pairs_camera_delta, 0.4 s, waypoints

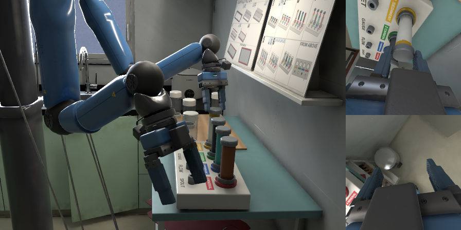R 22 140 611, 35 94 -3, -63 21 -75, 94. L 148 -27 1102, 8 100 -5, 96 -6 27, 46. Base. Camera 486, 2 -96 -28

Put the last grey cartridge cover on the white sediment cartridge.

R: position x=+0 y=+0 z=+0 | L: position x=+0 y=+9 z=+3 grip=-4 | base forward=+0 left=-1 turn_left=+0.0
